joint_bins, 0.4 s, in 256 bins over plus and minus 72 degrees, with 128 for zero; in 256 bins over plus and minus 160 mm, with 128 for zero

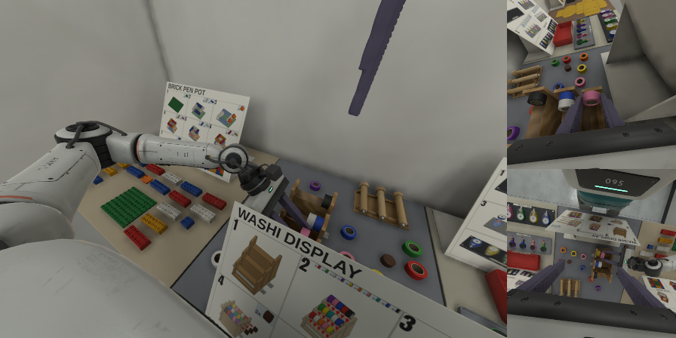R joints 154 7 -116 70 -27 102 -125, 372 -28 454, 0 0 -100, 0 100 0, 128. L joints 80 57 -91 118 -74 44 -44, 405 56 111, 5 -71 -70, -100 1 -8, 41. Torso joints 386. Base. Camera 143 43 516, 67 39 -63, 51 -86 0

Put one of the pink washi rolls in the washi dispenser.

128 128 128 128 128 128 128 255 120 126 125 125 124 121 123 75 128 128 128 128
